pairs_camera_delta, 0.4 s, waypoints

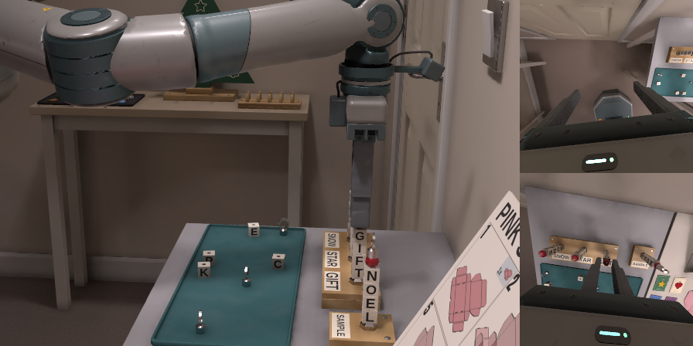R 134 55 991, 0 96 29, -9 29 -95, 26. L 80 -278 1430, -1 96 30, 9 30 -95, 128. Camera 468, 0 -96 -29

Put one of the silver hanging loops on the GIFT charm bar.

R: position x=-58 y=-8 z=-16 rotation rx=-0.1 ry=+14.2 rz=+4.4 | L: rotation rx=-0.1 ry=+0.0 rz=-0.1
